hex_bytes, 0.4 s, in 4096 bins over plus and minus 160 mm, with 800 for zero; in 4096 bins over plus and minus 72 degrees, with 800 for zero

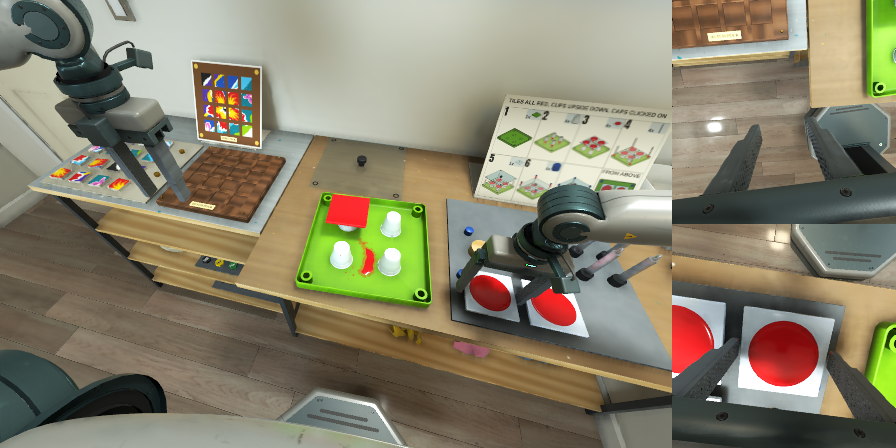R 348 546 260, 0 100 0, -97 0 24, 116. L -319 330 360, 0 100 0, 99 0 -17, 60. Base. Camera 587, 0 76 64, 100 0 0

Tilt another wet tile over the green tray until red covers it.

80280080B80080080017480080080080080080087D800800800
